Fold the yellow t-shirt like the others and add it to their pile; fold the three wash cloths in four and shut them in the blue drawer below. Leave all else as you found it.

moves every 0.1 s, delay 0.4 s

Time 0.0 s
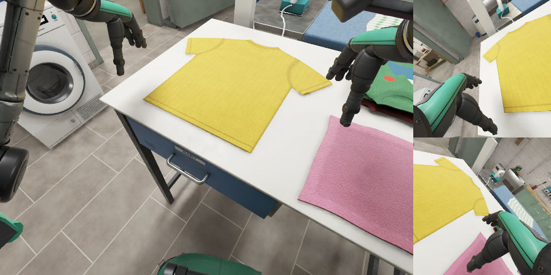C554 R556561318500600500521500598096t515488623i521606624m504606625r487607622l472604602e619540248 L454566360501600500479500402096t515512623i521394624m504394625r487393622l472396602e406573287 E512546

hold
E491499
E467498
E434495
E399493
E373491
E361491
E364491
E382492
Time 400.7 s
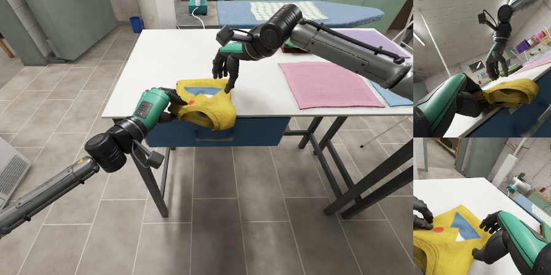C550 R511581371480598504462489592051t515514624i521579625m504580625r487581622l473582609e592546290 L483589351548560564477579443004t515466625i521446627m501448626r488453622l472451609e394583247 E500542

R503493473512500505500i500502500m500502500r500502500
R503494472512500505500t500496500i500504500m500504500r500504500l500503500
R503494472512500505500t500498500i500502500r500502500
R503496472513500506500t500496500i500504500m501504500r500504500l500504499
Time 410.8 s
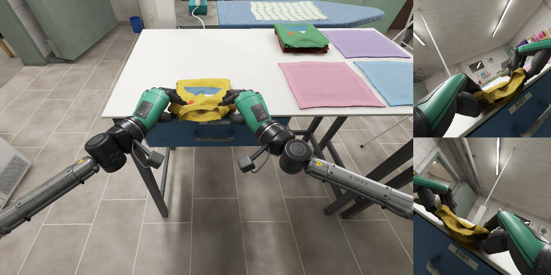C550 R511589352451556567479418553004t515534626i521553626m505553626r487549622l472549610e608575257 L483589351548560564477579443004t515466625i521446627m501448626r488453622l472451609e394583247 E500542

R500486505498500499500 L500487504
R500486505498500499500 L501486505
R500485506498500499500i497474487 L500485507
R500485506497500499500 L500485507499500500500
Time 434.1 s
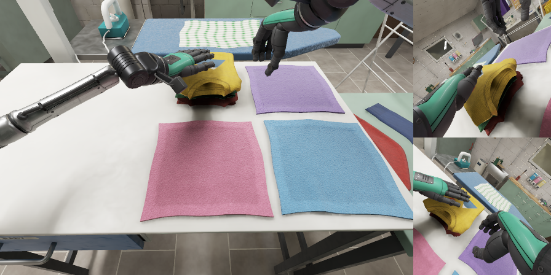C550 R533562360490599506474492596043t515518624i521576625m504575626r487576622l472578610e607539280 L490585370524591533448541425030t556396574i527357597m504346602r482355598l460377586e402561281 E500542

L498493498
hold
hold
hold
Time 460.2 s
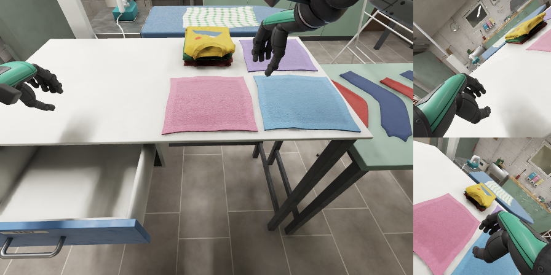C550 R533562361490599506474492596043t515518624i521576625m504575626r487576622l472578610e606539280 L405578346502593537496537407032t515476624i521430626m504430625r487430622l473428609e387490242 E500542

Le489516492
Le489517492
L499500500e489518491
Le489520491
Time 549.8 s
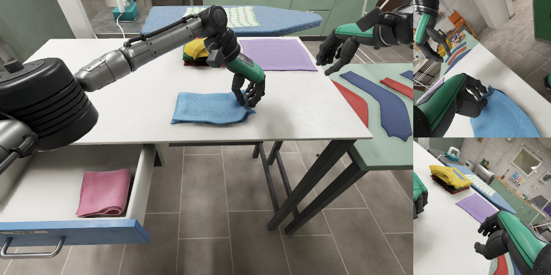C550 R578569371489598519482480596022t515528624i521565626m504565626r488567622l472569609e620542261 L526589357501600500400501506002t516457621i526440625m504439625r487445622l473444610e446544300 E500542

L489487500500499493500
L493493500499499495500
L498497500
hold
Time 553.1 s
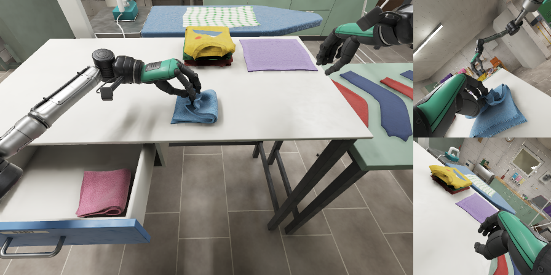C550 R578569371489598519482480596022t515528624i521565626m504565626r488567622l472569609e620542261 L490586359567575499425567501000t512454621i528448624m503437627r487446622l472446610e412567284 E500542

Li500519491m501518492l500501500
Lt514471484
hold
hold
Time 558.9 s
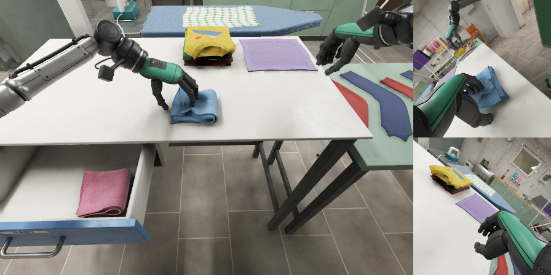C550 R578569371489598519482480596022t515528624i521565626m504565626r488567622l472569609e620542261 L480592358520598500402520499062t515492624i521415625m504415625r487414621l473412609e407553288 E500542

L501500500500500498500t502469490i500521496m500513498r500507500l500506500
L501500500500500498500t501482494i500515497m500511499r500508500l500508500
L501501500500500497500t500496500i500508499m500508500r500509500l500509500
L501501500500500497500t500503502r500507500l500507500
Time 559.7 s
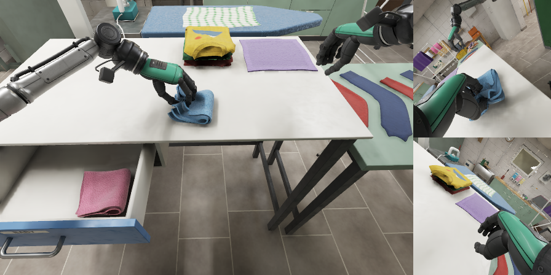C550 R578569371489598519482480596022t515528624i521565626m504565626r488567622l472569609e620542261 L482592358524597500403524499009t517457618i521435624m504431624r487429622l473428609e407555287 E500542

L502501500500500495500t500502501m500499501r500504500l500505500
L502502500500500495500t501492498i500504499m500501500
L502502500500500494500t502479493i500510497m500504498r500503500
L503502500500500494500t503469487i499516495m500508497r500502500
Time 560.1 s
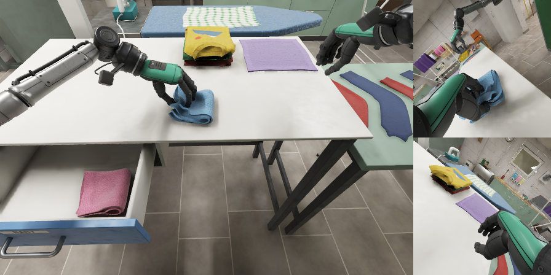C550 R578569371489598519482480596022t515528624i521565626m504565626r488567622l472569609e620542261 L482592358528596500404528499019t516467623i521435625m504432624r487432622l473430609e407556287 E500542

L502501500500500495500t503472486i499516494m500508497l500501500
L501501500500500496500i499516494m500507498r500502500l499502500
L501502500500500497500t504477488i500517494m500508498r500502500l499503500
L501503500500500497500i500518494r500502500
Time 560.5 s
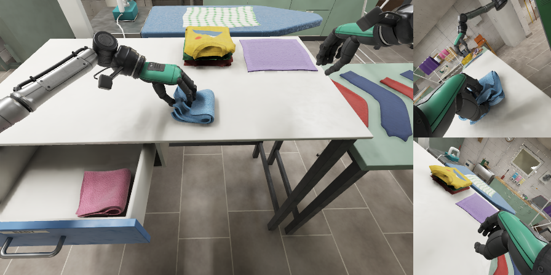C550 R578569371489598519482480596022t515528624i521565626m504565626r488567622l472569609e620542261 L483592358535594500406535499013t516463622i521437624m504433624r487436622l473434609e408558286 E500542

Lt504477488i499519494m501508498r500503500l500502500
L501502500t503476487m501509497l500502500
Li499520493r500503500
R500500500 Lt504475486m500509497l500502500
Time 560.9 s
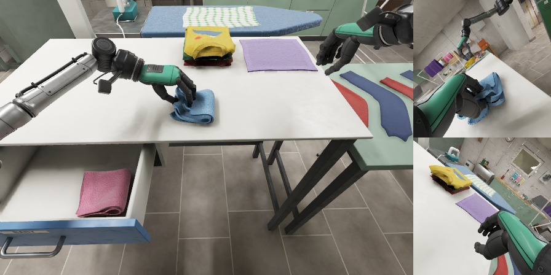C550 R578569371489598519482480596022t515528624i521565626m504565626r488567622l472569609e620542262 L484593358541591500409541499004t515456620i521437624m504436624r487438622l472436609e408560285 E500542

Lt504474486i499520492
Lm500509497r500502499
Li497521492m500510496l500501500
Lr500503500
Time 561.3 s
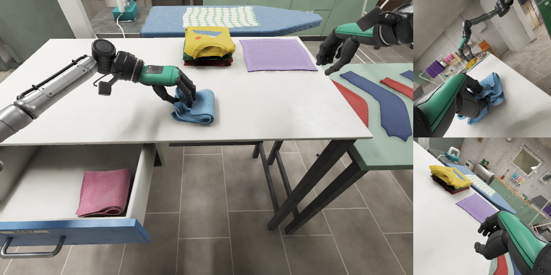C550 R578569371489598519482480596022t515528624i521565626m504565626r488567622l472569609e620542262 L484593358543590500410543499004t516456620i521438625m504437624r487440622l472439609e408561285 E500542

hold
Lt505473485l500501500
Lt505473485
L501499500
L502496500
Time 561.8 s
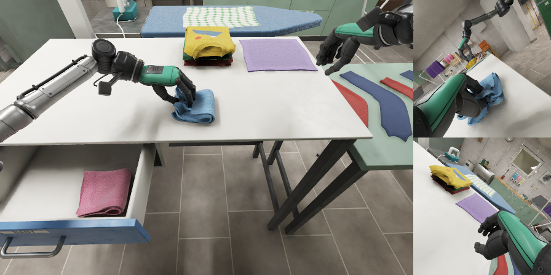C550 R578569371489598519482480596022t515528624i521565626m504565626r488567622l472569609e620542262 L484593358543590500410543499003t515456621i520438625m504438625r487441622l472441609e408561285 E500542

L502492500
L503488500i501522491
L503485500m501510496
L503485499
L502488499t503473485
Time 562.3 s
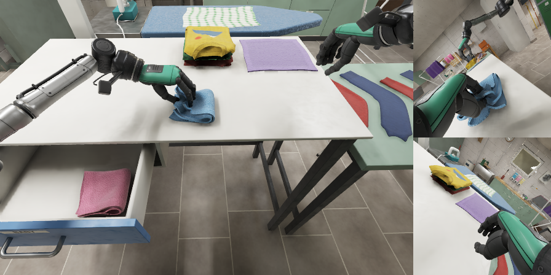C550 R578569371489598519482480596022t515528624i521565626m504565626r488567622l472569609e620542261 L485592358543590500410543499003t515456621i519438625m504438624r487442622l472441609e408561285 E500542

L501491500l500501500e498493502
Li496522491r500501499
L500498500
hold
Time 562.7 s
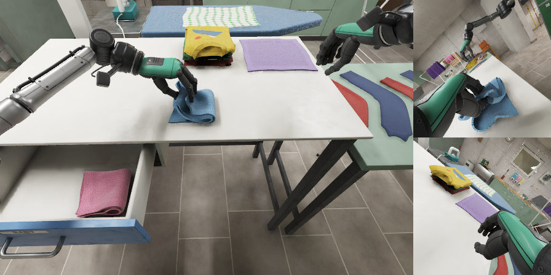C550 R578569371489598519482480596022t515528624i521565626m504565626r488567622l472569609e620541261 L486587358542591500409542499003t517456621i524438625m504438625r487443622l472441609e408559286 E500542

Lm500510496
hold
Li497523491
L501499500r500501500
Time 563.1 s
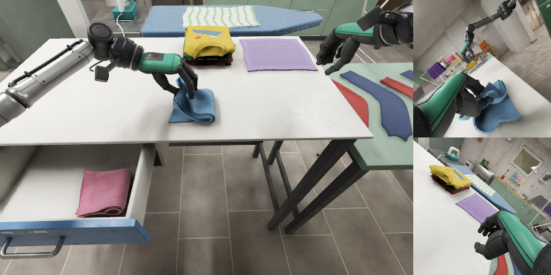C550 R578569371489598519482480596022t515528624i521565626m504565626r488567622l472569609e620541261 L486584358542591500409542499003t517455621i523438626m504439625r487444621l472442609e407557286 E500542

L502497500
L503494500500500501500t503472485m500511496
L505491499l500501500
L507488499500500502500t503471484r500501500
L508486500i495524491m501511495l500501500
L509485500500500502500
L509485500i498525490r500501500
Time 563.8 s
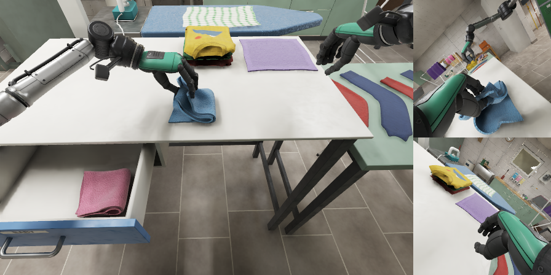C550 R578569371489598519482480596022t515528624i521565626m504565626r488567622l472569609e620541261 L487583358542591500409542499002t518456621i524438626m504439625r487444621l472442609e407556287 E500542

L509486499500500502500t505471483r500501500l500501500
L507487500
L506489500500500501500
L504492500
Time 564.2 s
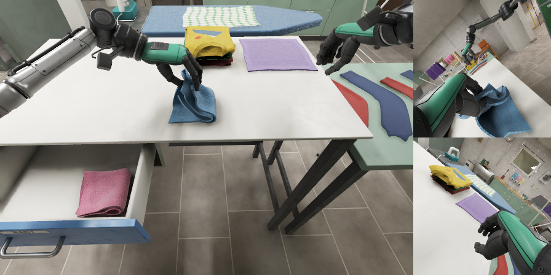C550 R578569371489598519482480596022t515528624i521565626m504565626r488567622l472569609e620541261 L490578358540592500408540499002t515456622i517437626m504441625r487445622l472443609e409554288 E500542

L503495500
hold
hold
hold
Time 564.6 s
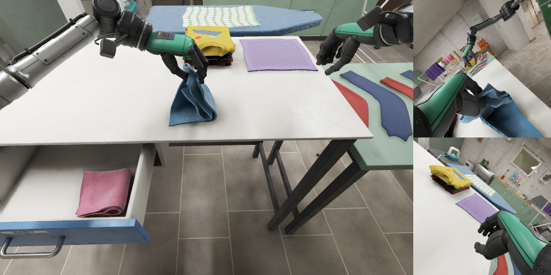C550 R578569371489598519482480596022t515528624i521565626m504565626r488567622l472569609e620541261 L493573358538593500407538499002t515456622i516437626m504441625r487446622l473444609e410551290 E500542

hold
hold
hold
L498502499
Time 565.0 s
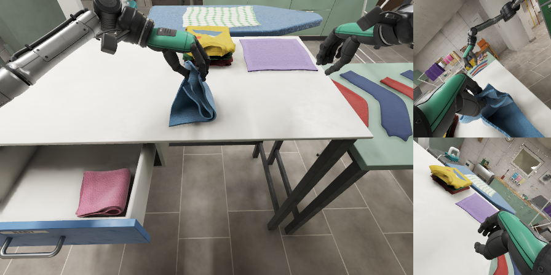C550 R578569371489598519482480596022t515528624i521565626m504565626r488567622l472569609e620541261 L494572358538593500407538499002t515456622i516437626m504441625r487446622l473444609e411551290 E500542

L497504499500500499500
L495508500500500498500
L493510500500500497500
L492513500500500497500
L491514500500500497500
L491514500500500496500
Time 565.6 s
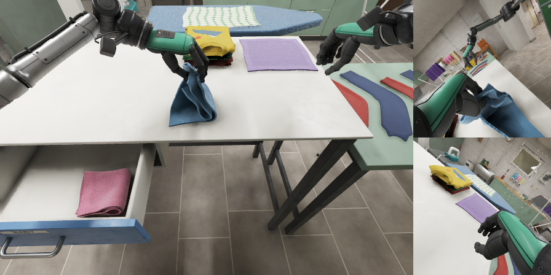C550 R578569371489598519482480596022t515528624i521565626m504565626r488567622l472569609e620541261 L493573358539592500408539500002t515456622i516437626m504441625r487446622l473444609e410552290 E500542

L492514499500499496500
L493514499500499496500e495507494
L494512500500500496500
L494513500500500495500
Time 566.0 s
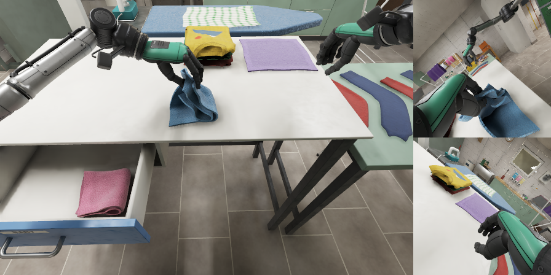C550 R578569371489598519482480596022t515528624i521565626m504565626r488567622l472569609e620541261 L490578358543590500410543500002t515455622i516437626m504441625r487446622l473444609e409555288 E500542

L494512500500500495500
L494510500500500496500
L495507500500500497500t505471484
L497505499t503479490i503522492m501508497r500499500l500499500
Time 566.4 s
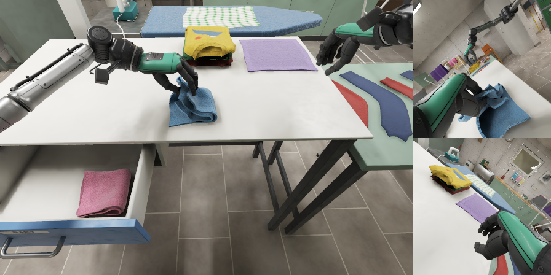C550 R578569371489598519482480596022t515528624i521565626m504565626r488567622l472569609e620542261 L487584358548588500412548499002t515455622i516437626m504441625r487446622l473444609e407559286 E500542

L497502499500500500500t501497499i504512497m501503499r500496500l500495500
L497501499500500501500t500511502i503502499m500498500r500492500l500493500
L497501499500500502500t499511503i503503499m500500499r500495500
L497501499500500502500t498516502i502497499m500494500r500492500l500492500
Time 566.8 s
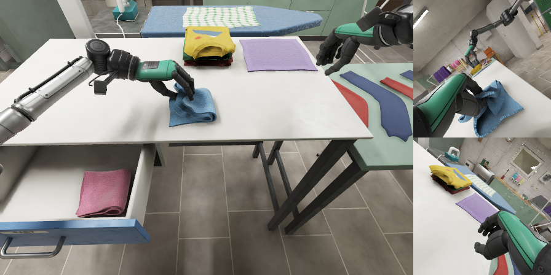C550 R578569371489598519482480596022t515528624i521565626m504565626r488567622l472569609e620542261 L485588358553585500415553499002t515455622i516437626m504441625r487446622l473444609e407562284 E500542

L497500499500500503500t499513501i501495499
L496500498500500503500t499506500m500496500
L494500498500500503500t500499500
L492501498500500504500i500499501l500499500
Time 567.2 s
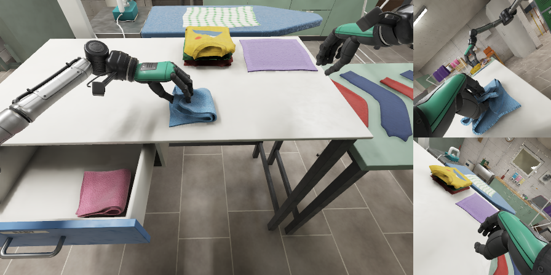C550 R578569371489598519482480596022t515528624i521565626m504565626r488567622l472569609e620542261 L484589357552586500414552499012t516466624i521439626m504439625r487439622l473437609e407562284 E500542

L491501499500500505500m500499500r500499500
L491501499500500505500
L490500498500500505500
L490500498500500505500
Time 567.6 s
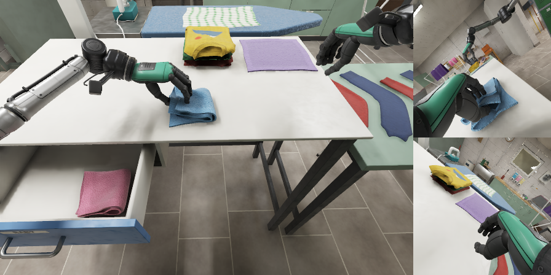C550 R578569371489598519482480596022t515528624i521565626m504565626r488567622l472569609e620542261 L481589357547588500412547499024t515473625i521434625m504434625r487434622l473432609e405561283 E500542

L490500499500500504500
L490500499
L489499499500500501500
L490499499500500501500
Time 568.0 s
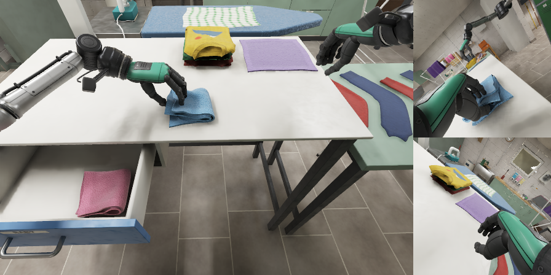C550 R578569371489598519482480596022t515528624i521565626m504565626r488567622l472569609e620542261 L477590356541591500409541499024t515472625i521433626m504433625r487433622l473431609e403559283 E500542

L491498499500500502500t500502499i500499499m500499500r500499500l500498500e495494499
L493496500500499503500
L495493500500497504500t500502500m500499500r500499500
L497489501500495505500t500502500i500498500m500498500r500498500l500498500
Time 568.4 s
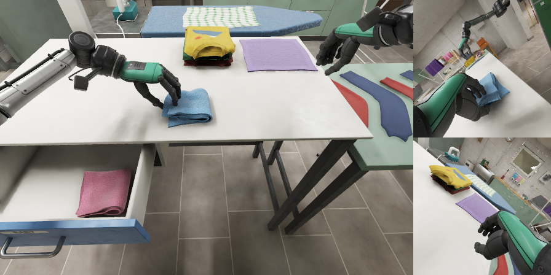C550 R578569371489598519482480596022t515528624i521565626m504565626r488567622l472569609e620542261 L473590356539592500408539499024t515472625i521433626m504433625r487433622l473431609e402559282 E500542

L497486501500493506500t500503500i500497500m500497500r500497500l500497500
L497485501499492506500
L498485501499492506500t500503500i500497500m500498500r500497500l500498500
L498488502499493504500
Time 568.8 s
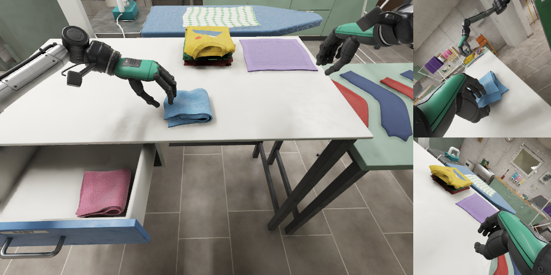C550 R578569371489598519482480596022t515528624i521565626m504565626r488567622l472569609e620541261 L470588356534594501406534497027t515474624i521432625m504432625r487432622l473430609e400556281 E500542

L499491501500495503500m500499500
hold
hold
hold
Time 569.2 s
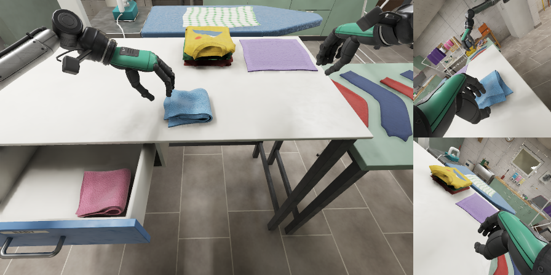C550 R578569371489598519482480596022t515528624i521565626m504565626r488567622l472569609e620542261 L469581357525597504405526485034t515478624i522428625m504429625r487428622l473426609e396551280 E500542

R497500499t500499501i500502500m500502500r500501500l500501500 L498499501500499500500t500499500i499501500r500501500
R493500499500498500500t500497501i500503500m500503500r500502500l500502500 L494498502500497500500t501496500m500501500l500501500
R486500498499496499500t500497500i500503500m500503500r500503500l500503500 L489497503499493501500t500499500
R480499498498494499500t500499500r500501500l500502500 L484496504499491501500t500497500i500501500m500502500r500502500
R473500497498492499500t500498500i500502500m500502500r500502500l500502500 L479494506499489500500t501492498i500504499m500503499
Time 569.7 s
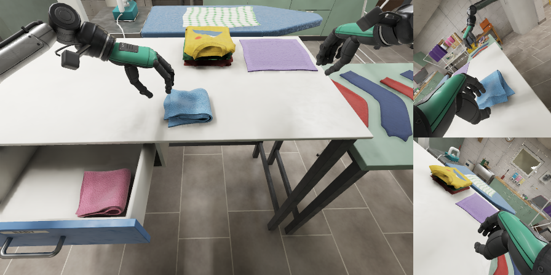C550 R578569371489598519482480596022t515528624i521565626m504565626r488567622l472569609e620542261 L468581357524597504405524483035t515478624i521428625m504429625r487427622l473426609e396551280 E500542

R469500496498490499500 L474494508499486500500t501500500i500499500m500501500l499501500
R464500495497489499500t500497500i500503500m500503500r500503500l501503500 L471493509499484501500t500497500i500501500m500501500e486490487
R461500495497488499500t500499500i500501500m500501500r500501500l501501500 L470492509499483501500t499504501i500499501r500501500l500501500
R457500495497486498500t500497500i500503500m500503500r500503500l500503500 L468491510499482501500t499500500l500501500
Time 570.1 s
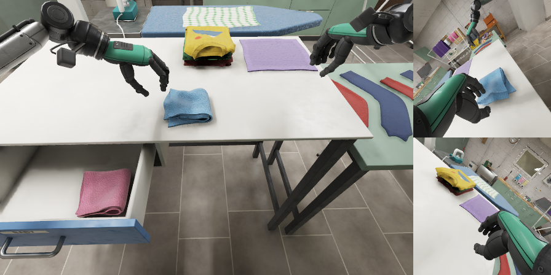C550 R572569370489598517477481596028t515525625i521568626m504568626r488569622l472571609e619542263 L464580358523597505406523475032t515476624i521429625m504430625r487429622l473427609e394550278 E500542

R455501494497486498500t501498500i500501500m500501500r500501500l500501500 L466493510498481501500t500494499i500503500m500502500l500502500
R453501494496485497500t501496500i500504500m500504500r500504500l500504500 L465491511498480501500t500500501i501500500m500499500r500501500l500501500
R452502494496484497500t500499500i500501500m500501500r500501500l500501500e479499524 L466492510498480500500t500497500i500502500m500501500l500501500
R452501494497484497500t500496500i500504500m500504500r500504500l500504500 L467492510499481500500t500504500i500501500
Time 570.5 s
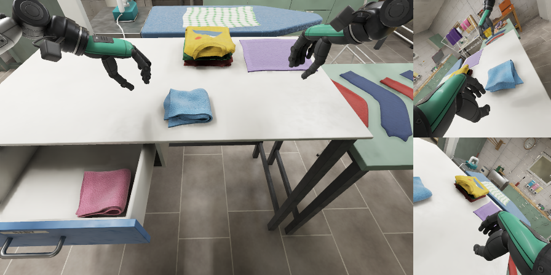C550 R558570368488599511463485592033t514523625i521571626m504571626r488571622l473573609e615543269 L453577362520597509414522455027t515473624i521430625m504431625r487430622l472428609e388547273 E500542

R453501494498484497500t500498500i500501500m500501500r500501500l500501500 L468493510499482501500t500502500i500502500r500501500l500501500
R454501495498484497500t500496500i500504500m500504500r500504500l500504500 L470492509499483501500l500501500
R455502495498485497500t500499500i500501500m500501500r500501500l500501500 L473493508498485500500t500500501i500501500m500501500r500502500l500502500
R458501495498485497500t500496500i500504500m500504500r500504500l500504500 L477494507499487500500t500496500i500502500e497493497
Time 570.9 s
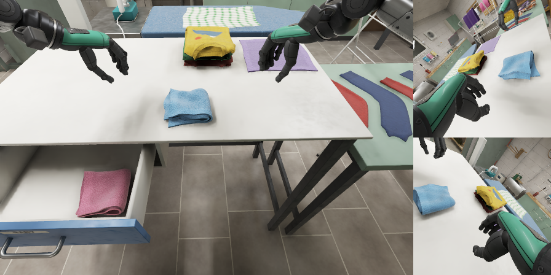C550 R537570365491600503441492580039t515520625i521574626m504574626r488575622l472576609e605544281 L437573367517598511432520429024t515471624i521432625m504432625r487431622l472429609e383543267 E500542

R461501496498485497500t500498500i500501500m500501500r500501500l500501500 L482495506499490500500t500499500i500501500m500501500e498493498
R464503496499485497500t500496500i500504500m500504500r500504500l500504500 L487497504500493500500
R465504496499485497500t500498500i500502500m500501500r500502500l500501500 L492498502500495500500t500501500
R464505496500484497500t500496500i500504500m500504500r500504500l500503500e469496513 L496499501
